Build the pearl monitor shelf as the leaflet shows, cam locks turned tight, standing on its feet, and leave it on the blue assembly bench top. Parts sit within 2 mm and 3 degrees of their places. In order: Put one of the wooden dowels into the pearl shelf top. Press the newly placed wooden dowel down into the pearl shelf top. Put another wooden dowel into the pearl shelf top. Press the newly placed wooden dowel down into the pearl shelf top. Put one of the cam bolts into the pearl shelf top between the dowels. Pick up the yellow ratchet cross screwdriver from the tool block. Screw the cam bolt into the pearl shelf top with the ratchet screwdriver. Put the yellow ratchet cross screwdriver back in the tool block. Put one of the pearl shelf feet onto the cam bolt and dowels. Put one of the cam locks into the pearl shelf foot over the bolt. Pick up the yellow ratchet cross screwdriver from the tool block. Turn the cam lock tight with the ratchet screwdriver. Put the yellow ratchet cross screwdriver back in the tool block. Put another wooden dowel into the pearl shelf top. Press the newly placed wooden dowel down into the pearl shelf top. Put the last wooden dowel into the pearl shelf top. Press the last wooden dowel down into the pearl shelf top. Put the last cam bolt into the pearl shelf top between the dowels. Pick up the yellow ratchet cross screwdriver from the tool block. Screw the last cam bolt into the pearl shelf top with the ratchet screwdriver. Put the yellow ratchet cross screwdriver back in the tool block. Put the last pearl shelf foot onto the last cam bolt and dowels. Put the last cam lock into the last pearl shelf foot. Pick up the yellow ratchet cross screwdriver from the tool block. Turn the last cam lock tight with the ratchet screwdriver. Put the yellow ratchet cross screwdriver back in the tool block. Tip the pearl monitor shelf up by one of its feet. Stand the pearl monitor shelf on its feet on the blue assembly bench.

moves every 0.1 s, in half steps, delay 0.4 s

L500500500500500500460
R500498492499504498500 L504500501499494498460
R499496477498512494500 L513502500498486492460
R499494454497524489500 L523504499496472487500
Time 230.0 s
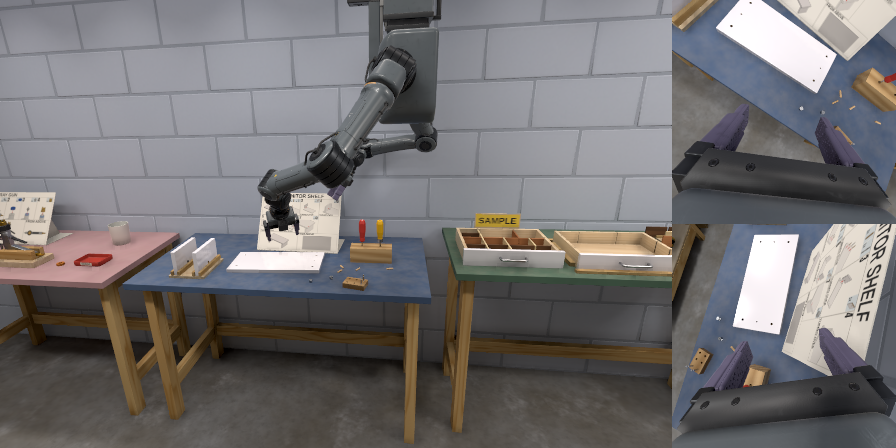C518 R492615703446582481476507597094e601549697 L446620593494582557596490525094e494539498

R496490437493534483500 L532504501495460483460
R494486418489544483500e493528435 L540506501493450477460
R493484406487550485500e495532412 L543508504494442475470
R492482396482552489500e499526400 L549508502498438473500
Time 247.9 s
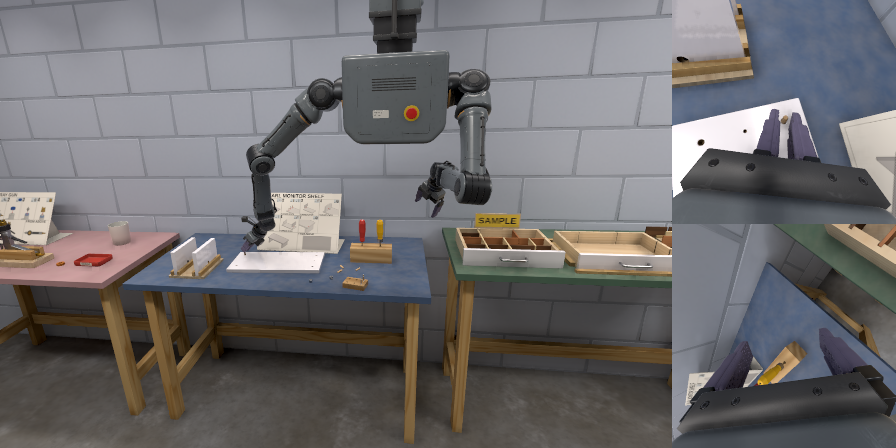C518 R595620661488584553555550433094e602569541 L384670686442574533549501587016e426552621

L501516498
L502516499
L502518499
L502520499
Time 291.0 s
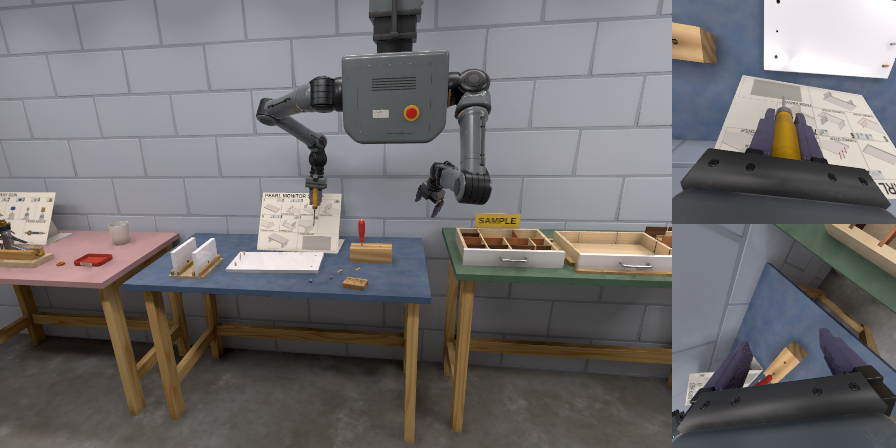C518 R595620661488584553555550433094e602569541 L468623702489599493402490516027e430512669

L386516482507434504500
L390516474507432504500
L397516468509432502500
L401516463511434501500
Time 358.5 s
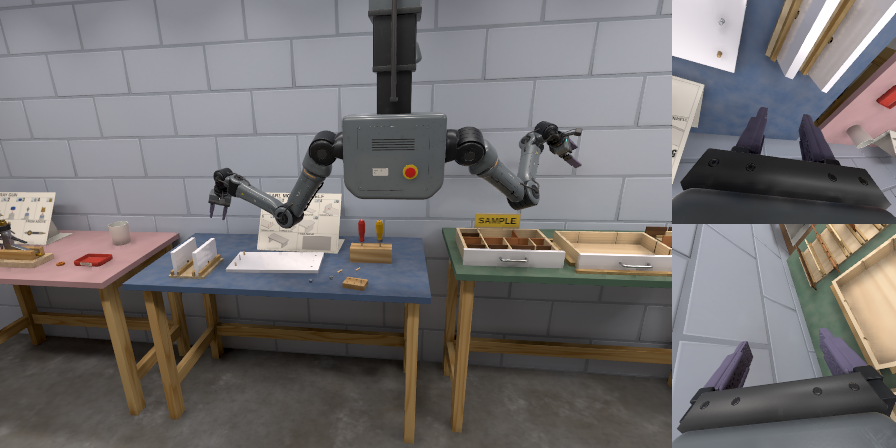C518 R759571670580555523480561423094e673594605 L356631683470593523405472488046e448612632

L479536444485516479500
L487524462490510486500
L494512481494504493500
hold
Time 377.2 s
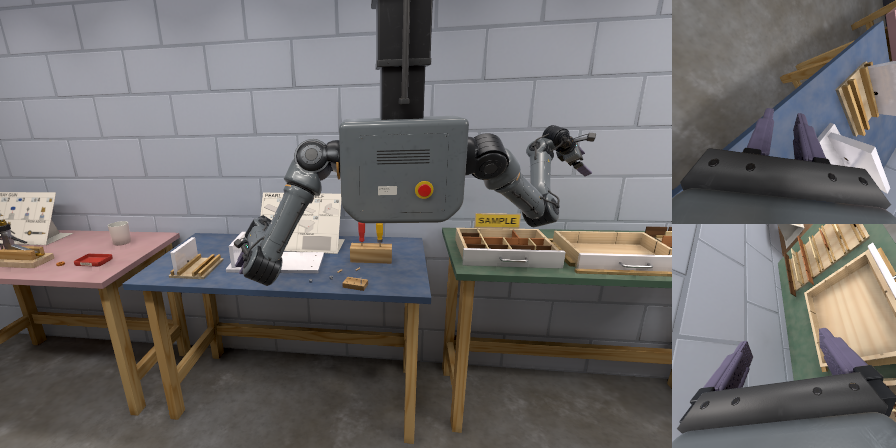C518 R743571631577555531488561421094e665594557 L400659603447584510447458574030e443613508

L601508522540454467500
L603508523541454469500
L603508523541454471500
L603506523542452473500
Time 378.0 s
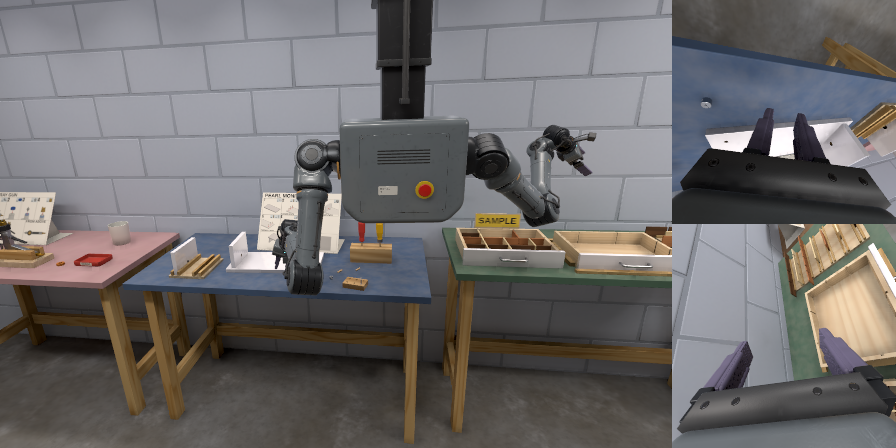C518 R744571631577555531488561421094e665594557 L442663612473588539404471500030e471619501

L535502506514482492500
L516500504507492496500
hold
L500500500
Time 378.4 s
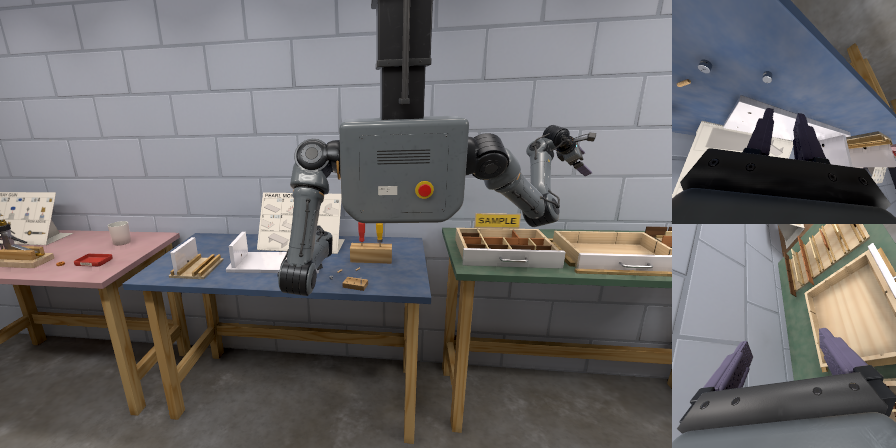C518 R744571631577555531488561421094e665594557 L462664616473579554407494463030e470618500

hold
hold
hold
L499520502500496500500
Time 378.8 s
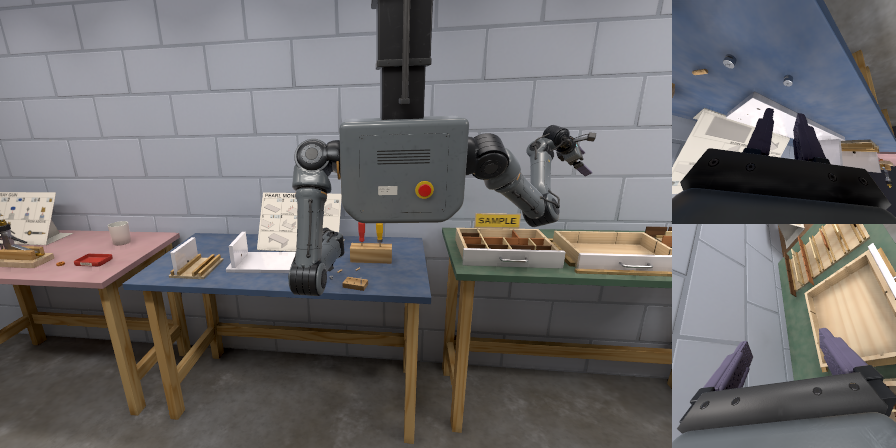C518 R744571631577555531488561421094e665594557 L467664617471577557411500455030e475619500

L500542506500492500500
L498554509
L495556510
L493544506
L497528503
L501514502
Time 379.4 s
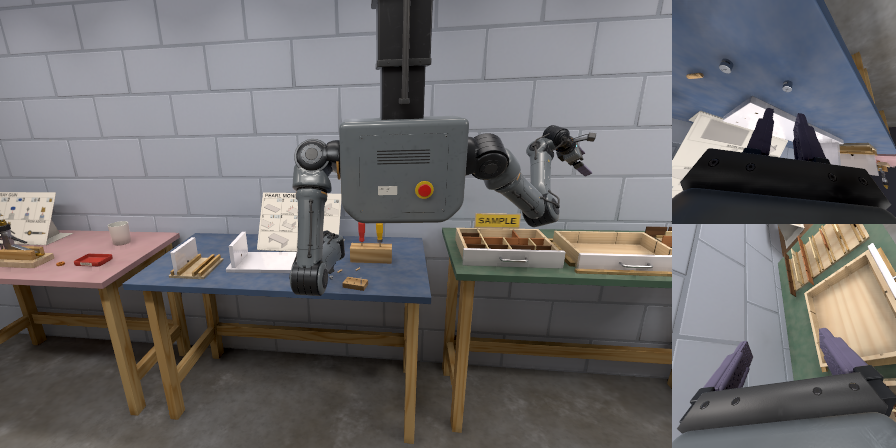C518 R743571631577555531488561421094e665594557 L467669618470577557412500453030e476620501

hold
hold
L499500498500500500470
hold
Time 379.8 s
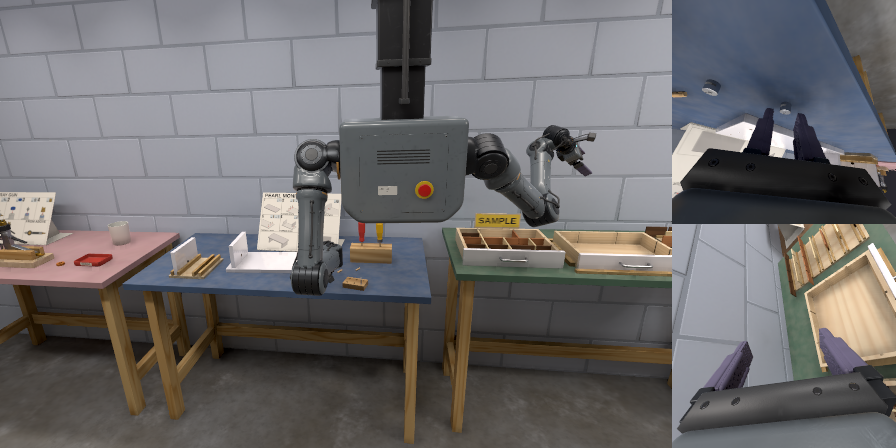C518 R744571631577555531488561421094e665594557 L466679619469577556412500452030e476621503

hold
hold
hold
hold
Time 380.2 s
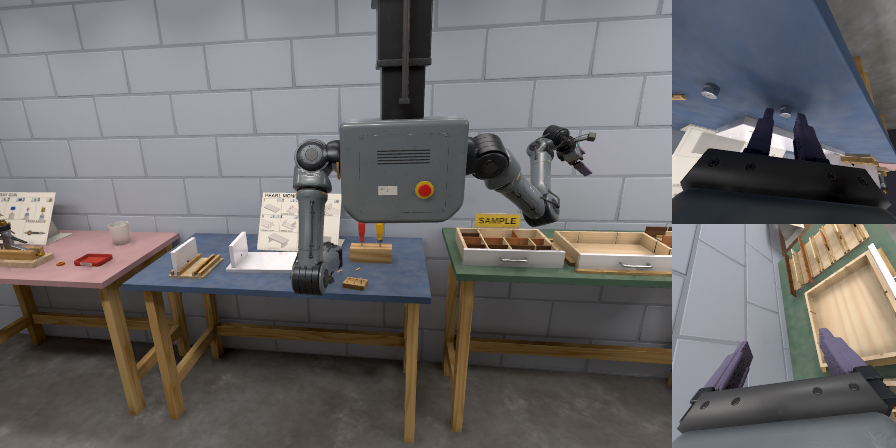C518 R744571631577555531488561421094e665594557 L466679619469577556412500452030e476621503

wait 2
L500478500
L499456502500502500500
L497442505492514502500
L490434509485528507500
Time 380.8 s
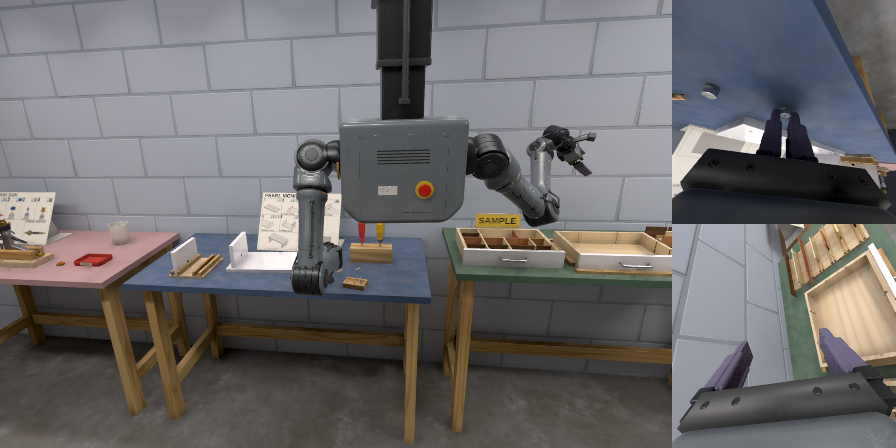C518 R744571631577555531488561421094e665594557 L466679619469577556412500452012e476621503

L475438522478542511500
L457446538473554514500e510514533
L434456551473558521500e583530563
L423468556475556522500e596536603
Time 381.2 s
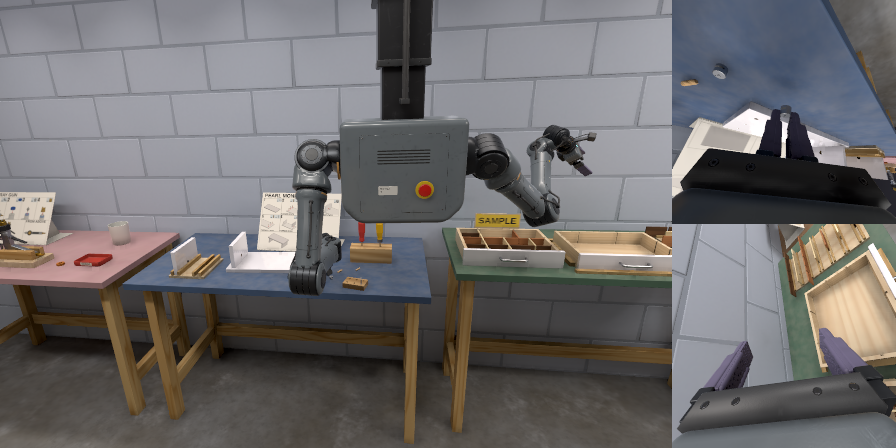C518 R744571631577555531488561421094e665594557 L466669620473578556409497459012e474620503

L415480563478552525500e546528624
L403486567478550530500e488514620
L402494569478546532500e442504605
L404502570481544533500e407492586
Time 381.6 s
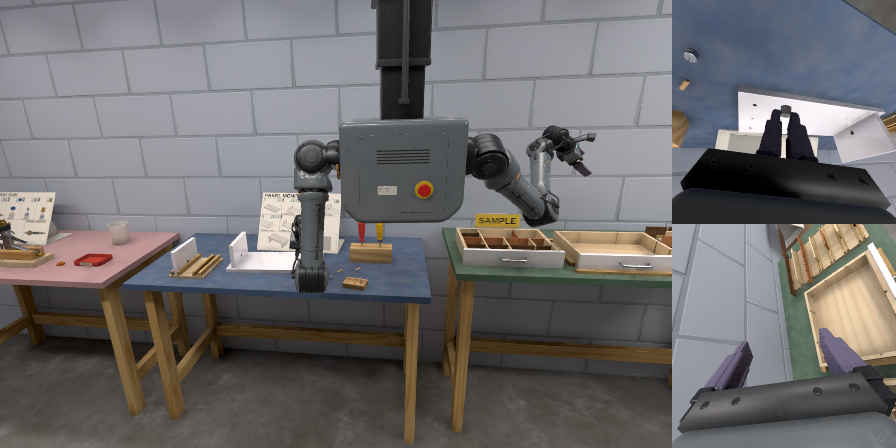C518 R743571631577555531488561421094e665594557 L455658629483586549402480500012e477624511

L401510567479544535500
L401514567478544538500
L407522567475544541500
L413530564473542543500
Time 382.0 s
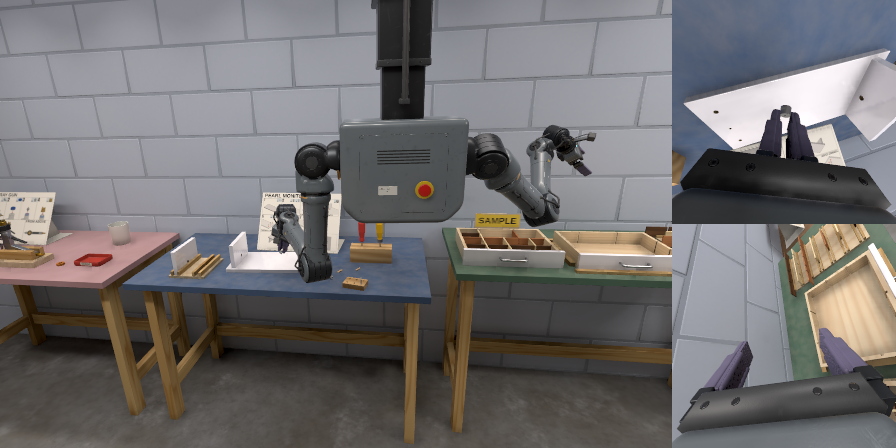C518 R744571631577555531488561421094e665594557 L434656644480589541416463540012e478628537

L419536556472540546500
L426540547471538548500
L440542537467534550500
L452542527466532548500
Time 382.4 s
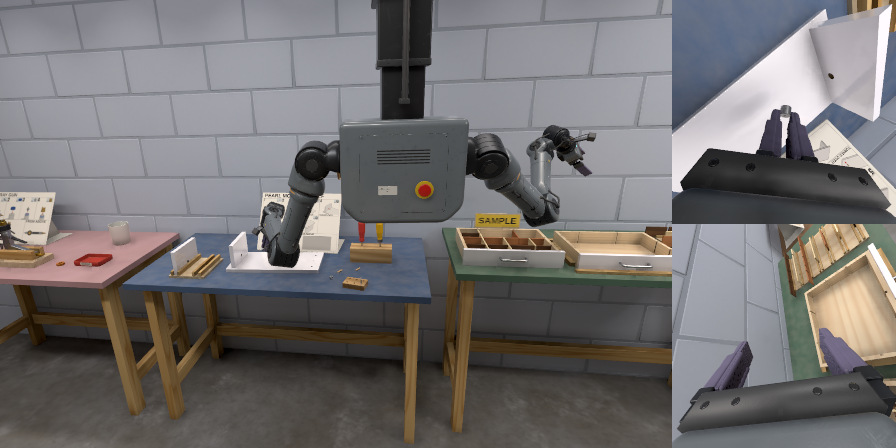C518 R744571631577555531488561421094e665594557 L413660659466588533448453571012e452621552

L465538517468526545500
L477532507472520540500
L489522503479514529500
L494514502487510519500
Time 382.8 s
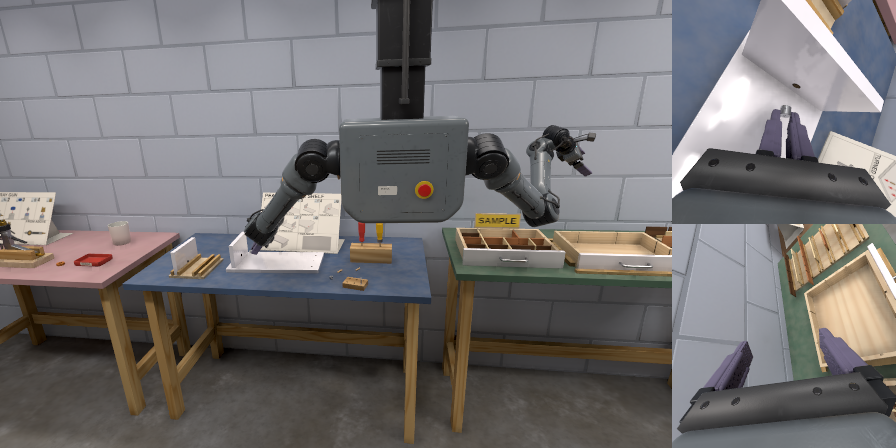C518 R744571631577555531488561421094e665594557 L398668669443578525487462591012e432605566

L498508501495506510500
hold
hold
hold
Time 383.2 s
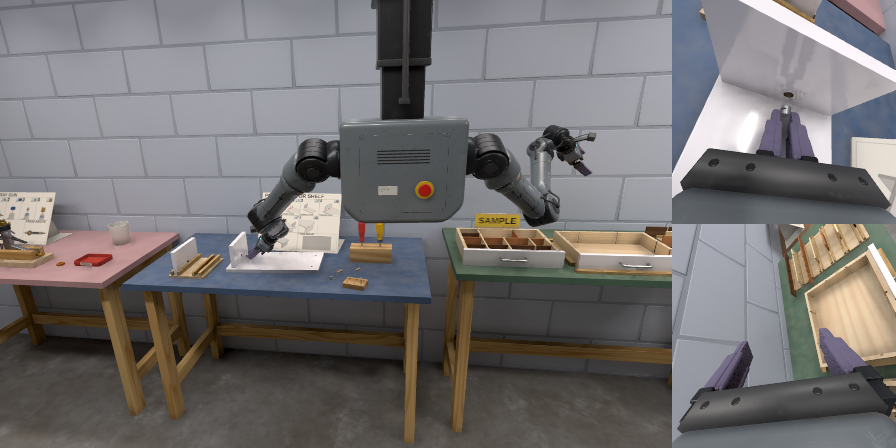C518 R744571631577555531488561421094e665594557 L393674671427565520508479597012e433598579

hold
L492498500498500501500
L484498501
L480496502
L482496501
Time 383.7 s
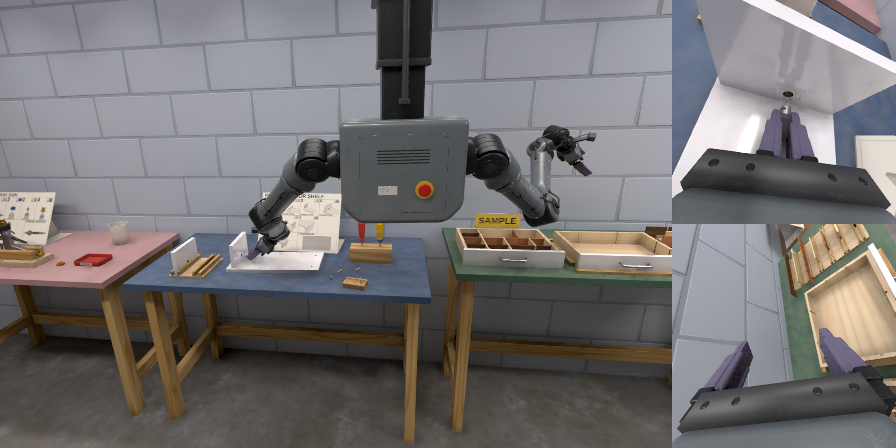C518 R744571631577555531488561421094e665594557 L393675671425563520510480598012e434598580

L488498502
L492500502
L494502502
hold
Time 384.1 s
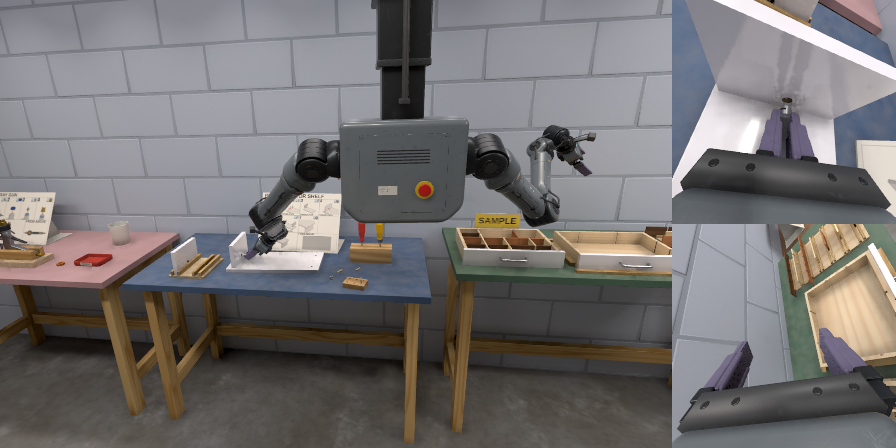C518 R744571631577555531488561421094e665594557 L390674671425563520510481598012e434597581

L498502499
L496502499
L494502500
L494500500
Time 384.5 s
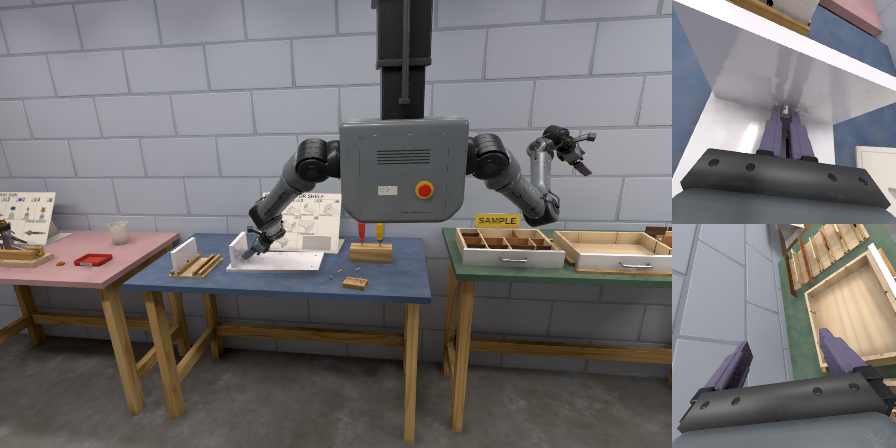C518 R744571631577555531488561421094e665594557 L388674672425563520510481598012e434596581

hold
hold
hold
L498500501500500500510
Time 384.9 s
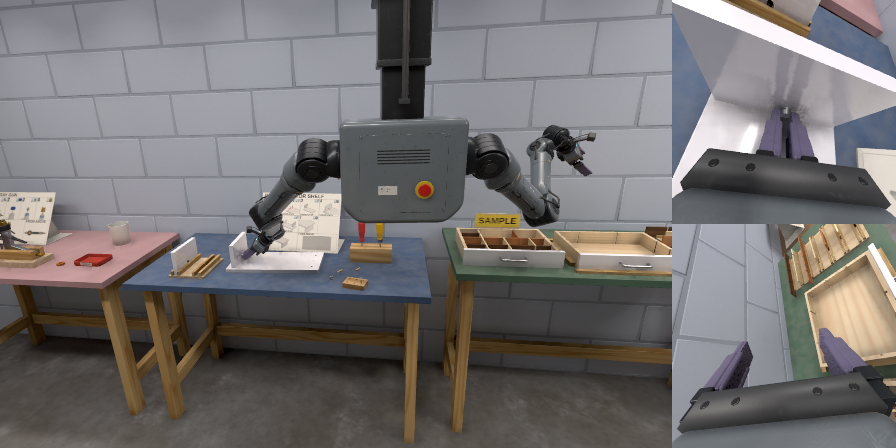C518 R744571631577555531488561421094e665594557 L387674672425563520510481598012e434596582

L498500501500500500506
hold
hold
L500500500
L508500500
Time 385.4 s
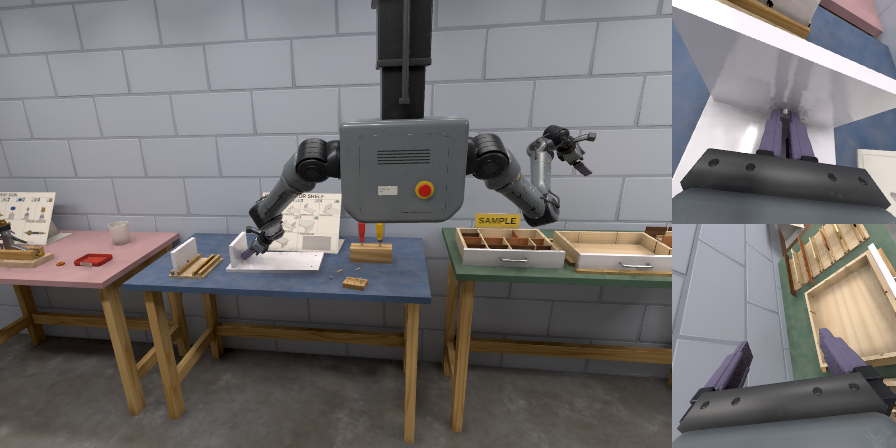C518 R744571631577555531488561421094e665594557 L386674672425563520510481598012e434596582

L518500499
hold
hold
L500500500
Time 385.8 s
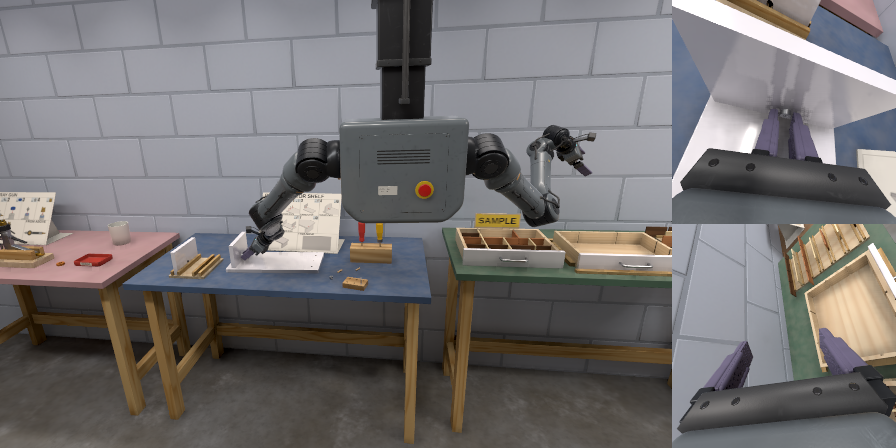C518 R744571631577555531488561421094e665594557 L386674672425563520510481598018e434596582

L500500500500500500481
hold
hold
hold
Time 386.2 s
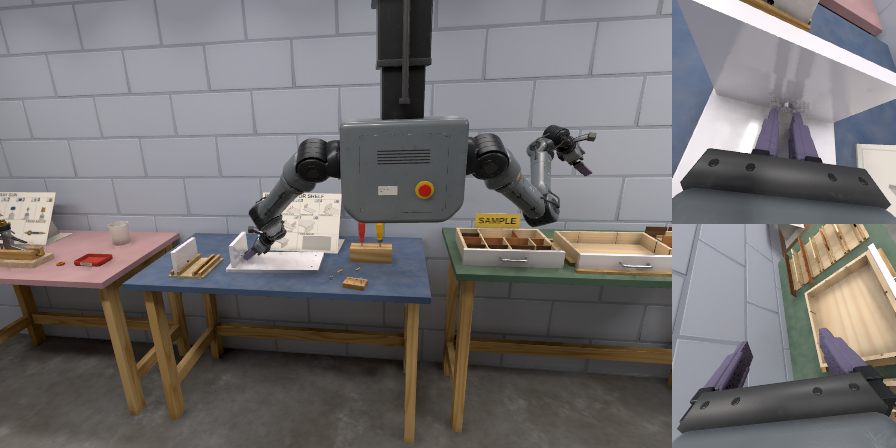C518 R744571631577555531488561421094e665594557 L389674672425563520510481598018e434597581

hold
hold
L496500501
L490500501
L486500502
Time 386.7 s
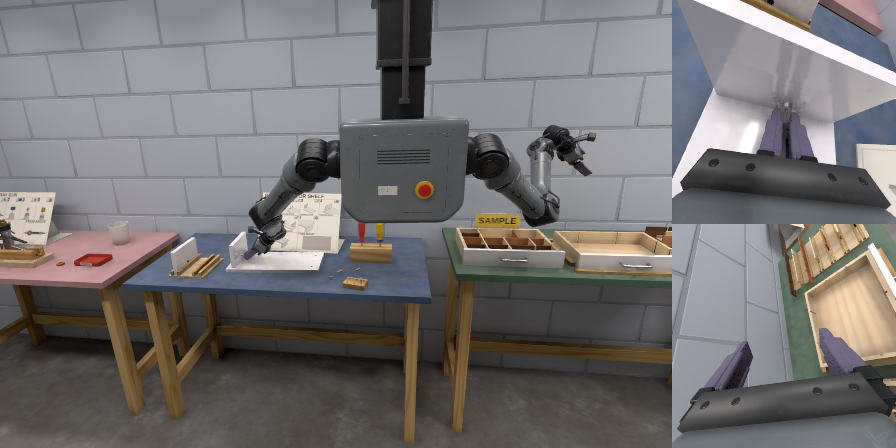C518 R744571631577555531488561421094e665594557 L389674672425563520510481598005e434597581

L484500501
L487498500
L492498500
hold
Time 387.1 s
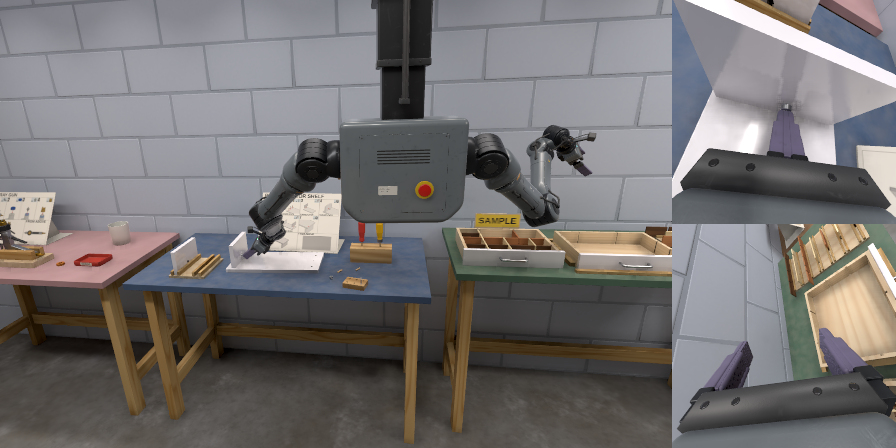C518 R744571631577555531488561421094e665594557 L388674672425563520510481598000e434597581

hold
hold
L514486498
L530470497500500500540
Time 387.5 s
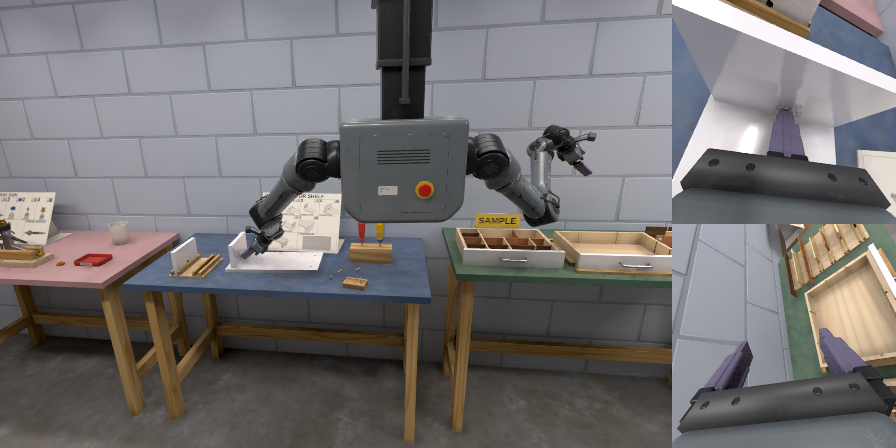C518 R744571631577555531488561421094e665594557 L386674672425563520510481598000e434596582

L536446495500500500540
L532418497500500500540
L518396499500500500540
L511390503500500500540
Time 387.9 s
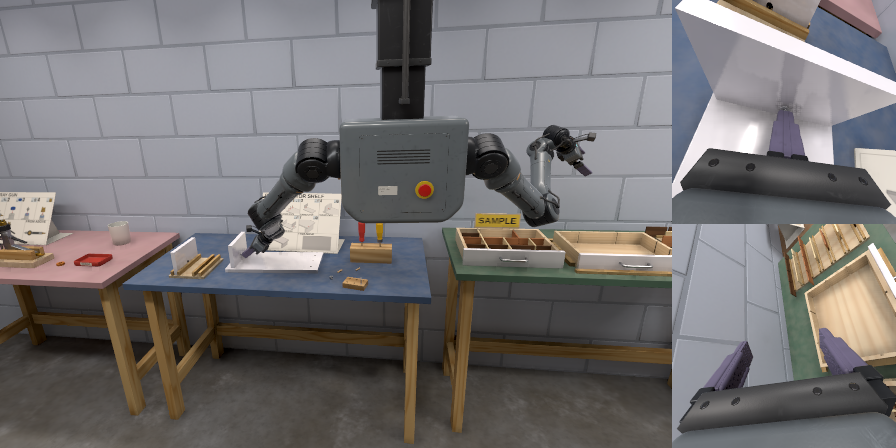C518 R744571631577555531488561421094e665594557 L388672672425563520510481598000e433596581

L534404511498504499528
L570428519496510499500
L599456523494516500500
L614476524493518498500
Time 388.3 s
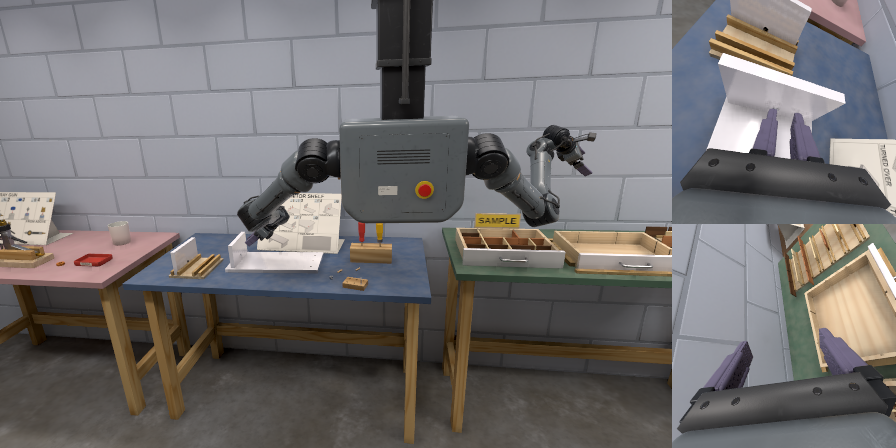C518 R744571631577555531488561421094e665594557 L394653671425563521511481598029e426594574

L618484525493518498500
L618484523494518500500
L616482519494520500500
L617484515496520499500
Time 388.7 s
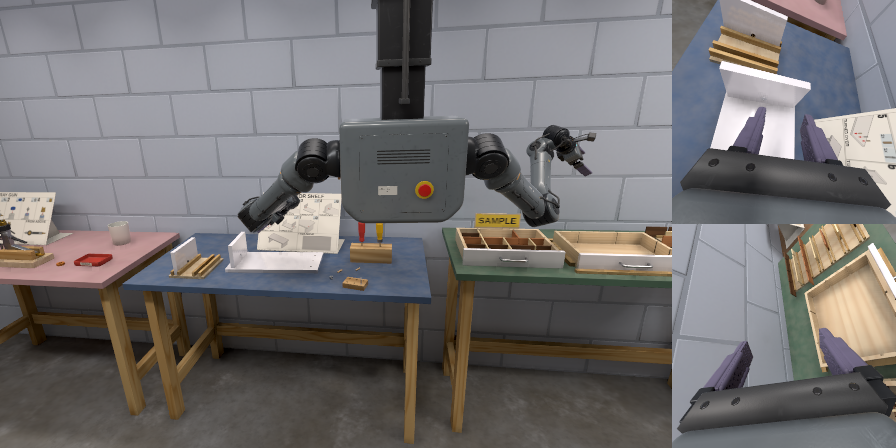C518 R744571631577555531488561421094e665594557 L410639675428565525520484597050e426595574

L618484511496520499500
L619484508496520501500
L618482504498522501500
L617482500498522501500
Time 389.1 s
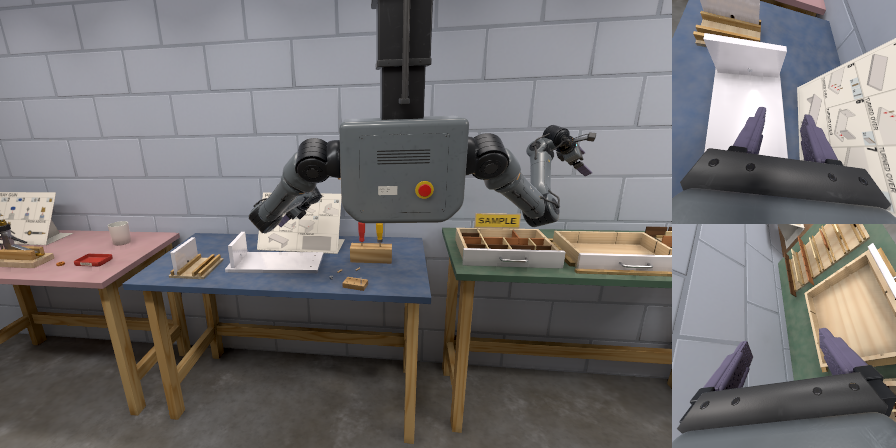C518 R744571631577555531488561421094e665594557 L437635679433566533534488593050e434598580

L616482497499522502500e537502525
L617482494499522504500e537498526
L618482490499522502500e541500525
L617482486499522502500e544502522
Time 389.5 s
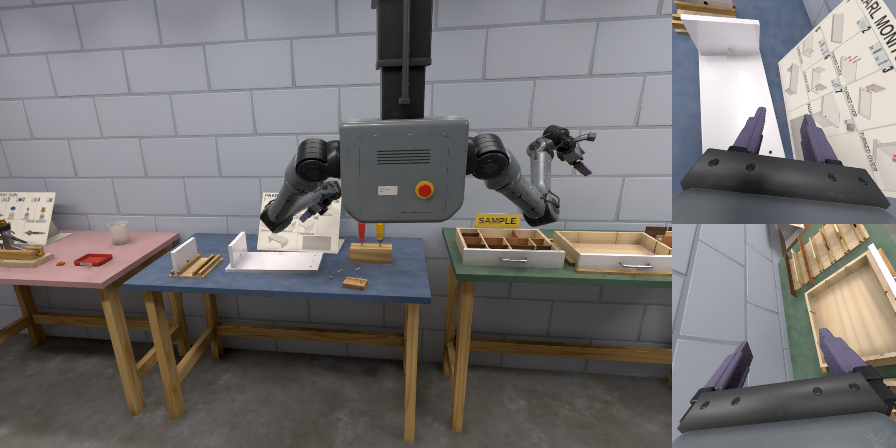C518 R744571631577555531488561421094e665594557 L463632680438567542549491587050e443600585

L615480480501524504500
L616480476502526506500
L614480470502524506500
L613480466504524505500
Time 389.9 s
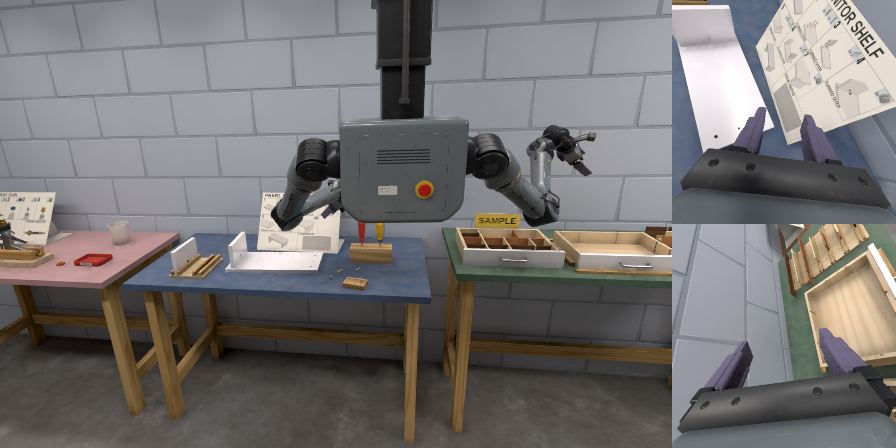C518 R744571631577555531488561421094e665594557 L489627678444566551563493577050e452600591

L609478461504526507500
L608478455505526509500
L606478449505526509500
L601482447507528508500
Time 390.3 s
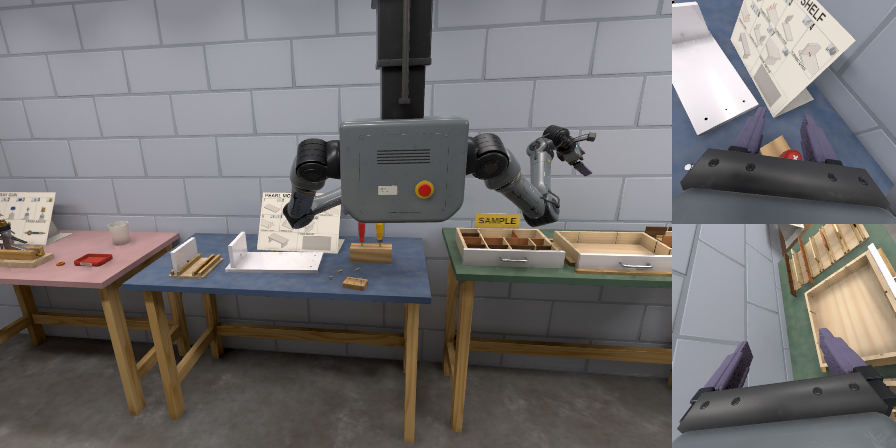C518 R744571631577555531488561421094e665594557 L515623672452562562577495564050e462600595

L587504449506524507500
L567536457506520507500
L537568476
L512586492
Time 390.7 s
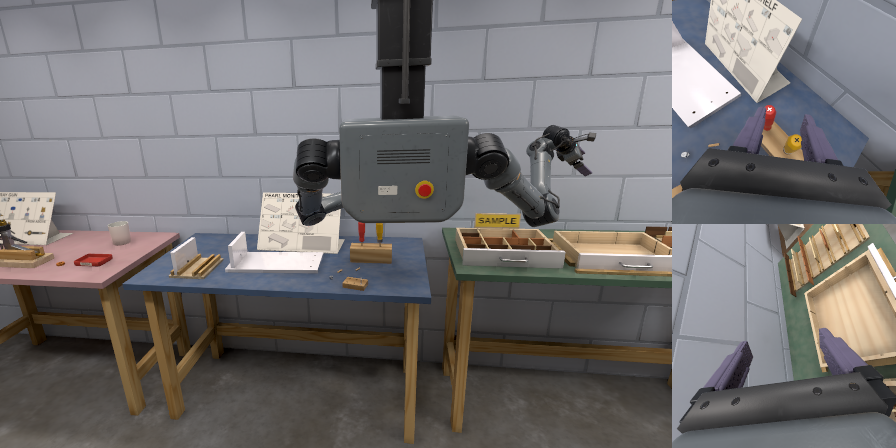C518 R744571631577555531488561421094e665594557 L539618662462557573588498547050e473599599

L500574500
L498548501
L500524500
L500508500
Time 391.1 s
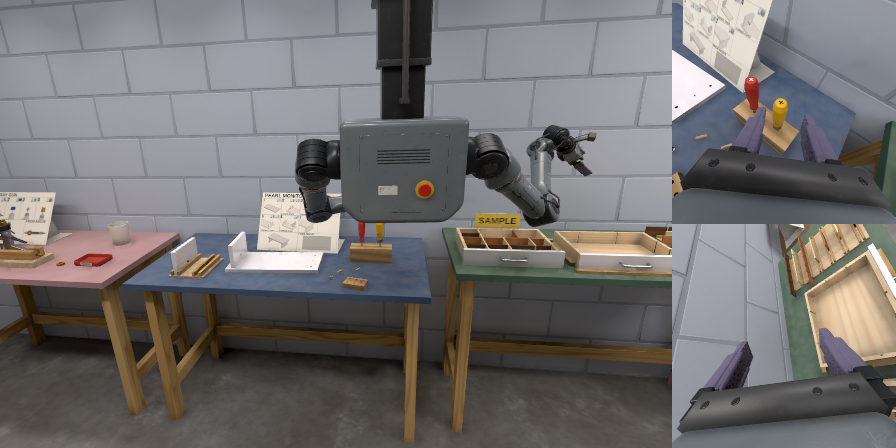C518 R744571631577555531488561421094e665594557 L551628654469552579593500536050e479598601

hold
hold
L495508510499494496500
L488518524500490492500
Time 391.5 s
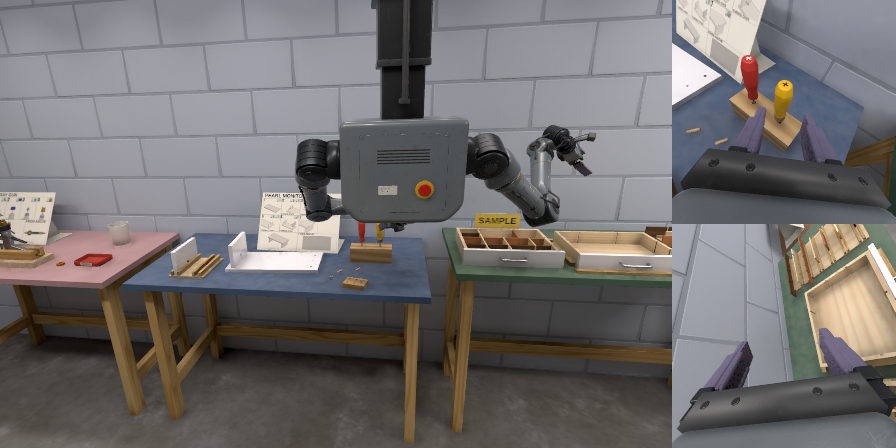C518 R744571631577555531488561421094e665594557 L551637654469552579593500536050e480597601

L482526539502490493500
L478532546501494496500
L480530544
L484524536
L487518527
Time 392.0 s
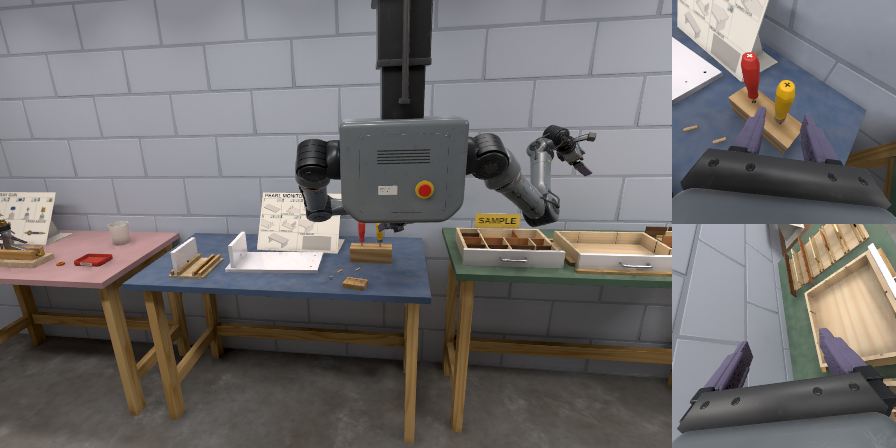C518 R744571631577555531488561421094e665594557 L550639657468554578592497540050e480597602

L493512517
L496506507
hold
L500500500
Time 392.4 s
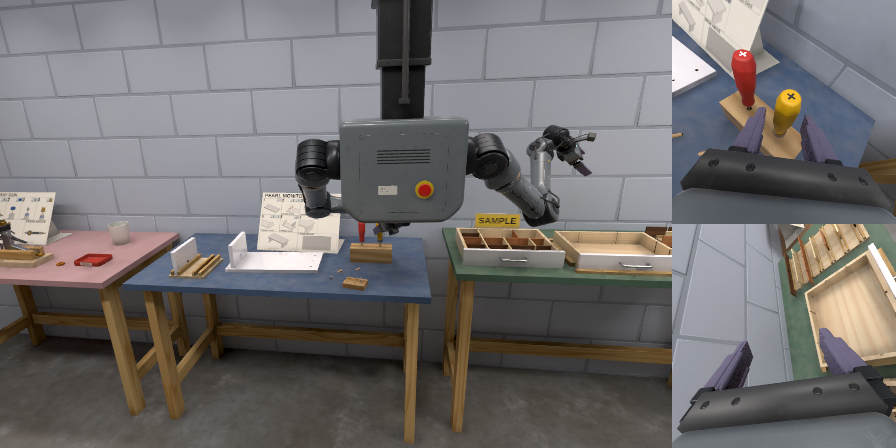C518 R744571631577555531488561421094e665594557 L545646666466554577590495543050e480594604

L500500500500500500460
L500500500500500500460
L500500500500500500460
hold
L500500500500500500461
hold
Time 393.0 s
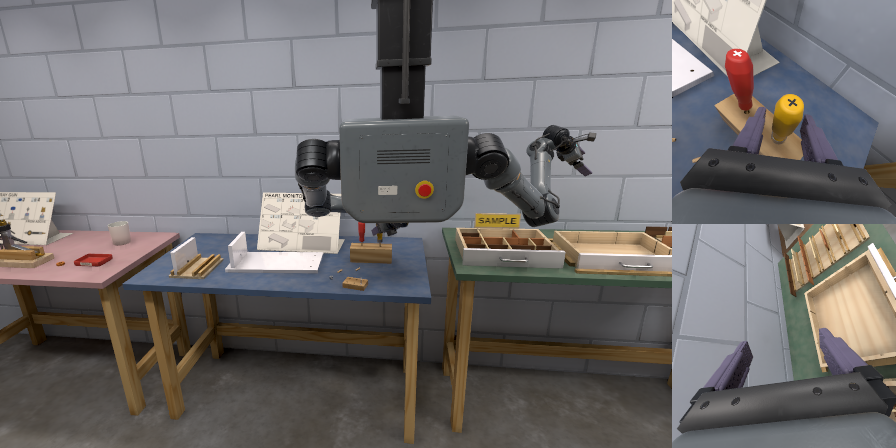C518 R744571631577555531488561421094e665594557 L544647668467554577590495543050e480593604

hold
hold
hold
hold
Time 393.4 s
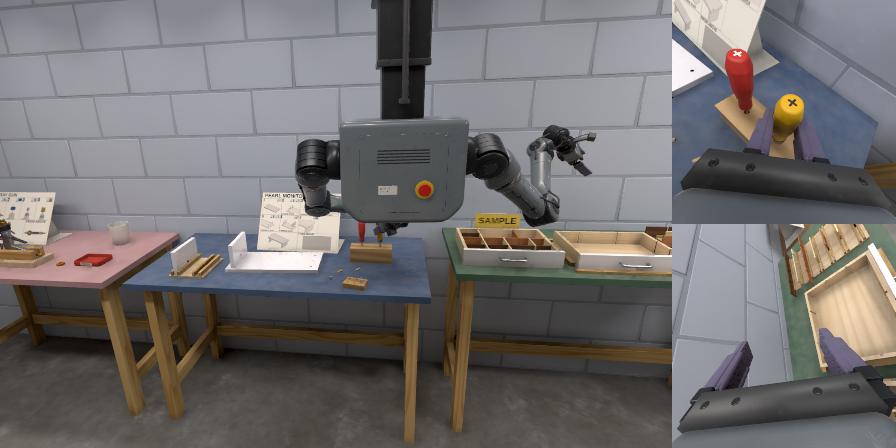C518 R744571631577555531488561421094e665594557 L544647668467554577590495543030e480593604

R488492516501496502500 L500482500
R472482533502494501500 L498460499
R456472555505490503500 L496440499
R442464570506486505500 L496428499502498499500
R430458579507484504500 L493426496500496494500
R425458583507482502500 L486434489497494482500
R420456582507480502500 L476458476492490465500
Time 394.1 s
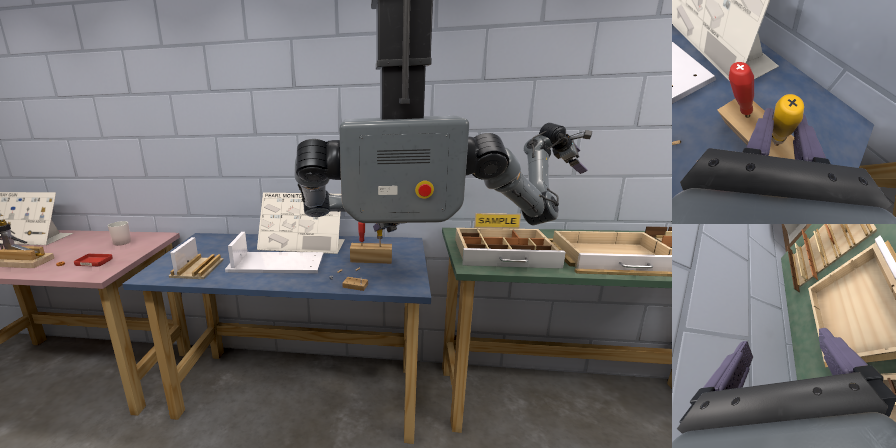C518 R740568636576555534490562422094e665593559 L544641668467554577590495542030e478593604

R417456579507480504500 L464478465488486452500
R414456574507482504500 L451492454488480445500
R411456573507482502500 L440498447487476443500
R410456569508482500500 L432506441488472445500e461566384
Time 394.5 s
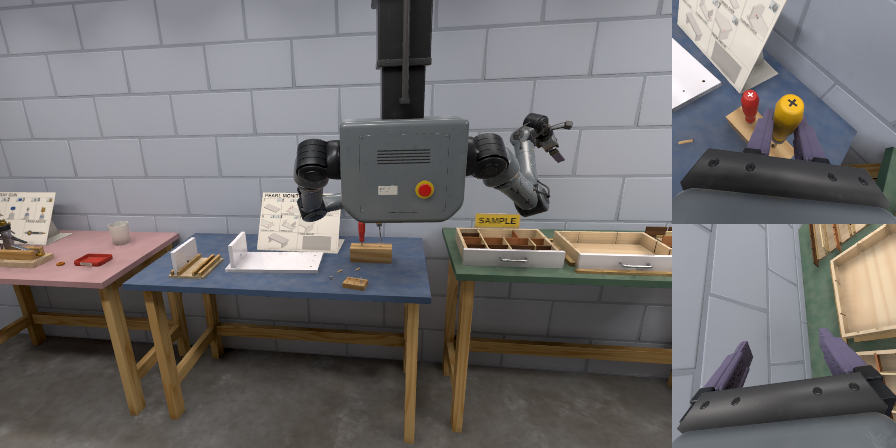C518 R724559654569555546499565424094e663589569 L542626666470559575588486546030e474597601

R407456565508480500500 L427516436489468449500
R406456562509480502500e456480549 L422528436490464453500
R403456558508482500500e456478547 L423538437493462456500
R400456555508482500500 L434542447495462464500
